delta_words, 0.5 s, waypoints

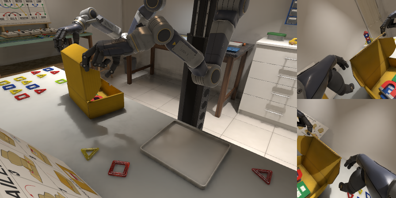R -349 210 826, -8 88 -47, -46 -45 -76, 52, tips 15 13 125, 23 80 126, 6 80 126, -10 40 66, -21 39 60. L -160 210 591, -48 88 2, 85 45 28, 52, tips 15 -13 124, 23 -80 126, 6 -80 125, -10 -40 66, -22 -39 59. Base. Camera 1209, 1 47 88, 100 -3 0

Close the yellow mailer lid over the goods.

R left 5 down 6 near 26 tipaway 0 open 1t500501500i500500500m500500500l500500500 L left 20 down 5 near 5 tipleft 1 open 1t500500500i500500500m500500500r500500500l500500500 B500500500
